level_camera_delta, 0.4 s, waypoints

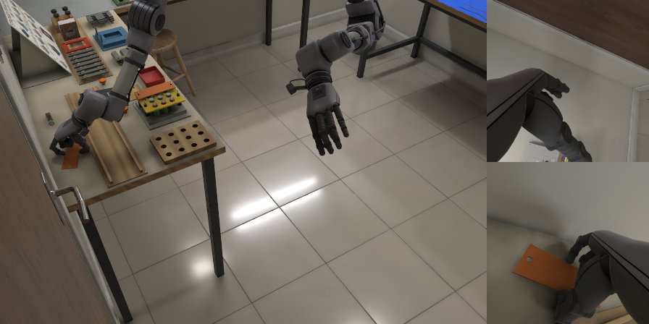R -589 980 1092, -2 100 0, -100 -2 3, 27, tips 14 17 108, 23 75 110, 5 44 70, -11 41 62, -27 38 56. L 192 699 804, 39 78 -49, 32 39 86, 96, tips 15 12 123, 26 -105 124, 5 -106 125, -16 -106 122, -40 -102 103. Base. Camera 1778, -1 69 73, 100 2 0

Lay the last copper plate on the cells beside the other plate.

R500488502500500500485t502514497i499488496m500500496r500500496l500500498 L500500500 B500500500
